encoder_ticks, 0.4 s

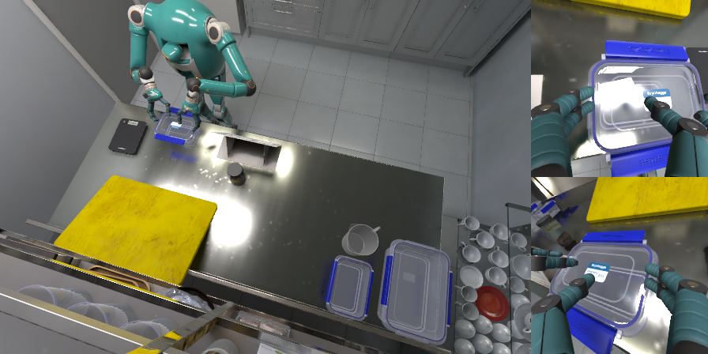R joints 45 16 -31 119 19 -81 132, 503 44 995, 67 50 -54, 41 -86 -29, 69, tips 0 -44 145, 12 43 147, -12 43 147. L joints 47 53 -21 121 53 -90 141, 512 203 990, 55 -19 -81, -8 -98 18, 70, tips 0 44 145, 12 -42 146, -12 -43 146. Torso joints 479. Base. Camera 1113 895 2246, -33 -14 -93, -31 95 -4
2564,2224,1697,3401,2270,1130,3554,69,0,-44,145,12,43,147,-12,43,147,2586,2646,1805,3421,2652,1022,3657,70,0,44,145,12,-42,146,-12,-43,146,479,0,0,2048

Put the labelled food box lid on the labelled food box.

2548,2221,1690,3392,2268,1161,3547,55,0,-44,145,12,43,147,-12,20,144,2571,2638,1800,3421,2640,1043,3655,55,0,43,146,12,-43,146,-12,-18,142,479,0,0,2048
